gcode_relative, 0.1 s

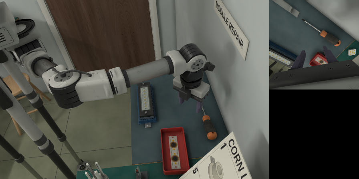R 685 -420 103, 2 5 -100, 38 -92 -4, 59. Camera 358 -880 759, 20 69 -70, 89 -43 -16

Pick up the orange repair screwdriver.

G91 G1 X4.0 Y-12.2 Z-0.2 A1.8 B-2.0 C8.1 S59.4
